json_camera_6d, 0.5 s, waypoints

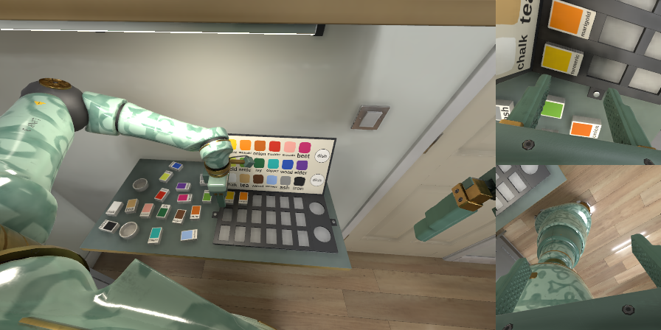R 274 98 213, 0 70 72, 91 29 -28, 110. L -79 95 598, 1 69 73, -2 73 -69, 59. Base. Head 24 46. Camera 567, 0 -69 -72
{"right": {"position": [0.274, 0.098, 0.213], "rotation": [0.406, -0.656, 0.636, 0.914, 0.293, -0.281], "gripper": 0.110}, "left": {"position": [-0.079, 0.095, 0.598], "rotation": [1.000, 0.009, -0.017, -0.018, 0.725, -0.688], "gripper": 0.059}, "base": [0.000, 0.000, 0.000], "head": [0.419, 0.802]}

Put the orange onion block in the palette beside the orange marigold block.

{"right": {"position": [0.274, 0.098, 0.213], "rotation": [0.406, -0.656, 0.636, 0.914, 0.293, -0.282], "gripper": 0.110}, "left": {"position": [-0.168, 0.130, 0.588], "rotation": [0.999, -0.035, 0.034, 0.049, 0.720, -0.692], "gripper": 0.059}, "base": [0.000, 0.000, 0.000], "head": [0.417, 0.802]}
